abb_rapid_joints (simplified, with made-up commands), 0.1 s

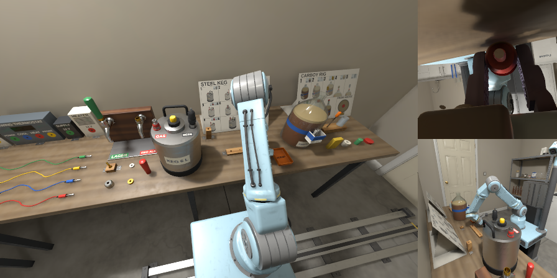R joints 0 45 -29 114 -13 83 -46, 363 -131 19, -68 18 -71, -26 -97 0, 26. Torso joints 396. Camera 18 169 633, 67 -13 -73, -19 -98 0
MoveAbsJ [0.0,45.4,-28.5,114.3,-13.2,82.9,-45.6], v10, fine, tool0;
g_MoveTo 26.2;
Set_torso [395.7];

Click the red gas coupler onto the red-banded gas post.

MoveAbsJ [-0.3,44.2,-28.7,114.6,-14.0,83.8,-45.6], v50, fine, tool0;
g_MoveTo 0.2;
